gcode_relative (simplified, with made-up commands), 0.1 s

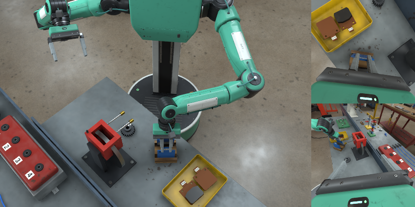R 441 -358 375, 77 36 -53, 53 -82 22, 110. L 687 62 108, 39 5 -92, 12 -99 0, 24. Base. Camera 1219 79 1228, -56 -7 -83, -11 99 0

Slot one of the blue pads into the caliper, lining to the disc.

T2 G91 G1 X0.2 Y-0.9 Z16.4 A-0.2 B0.1 C-0.2 S0.9
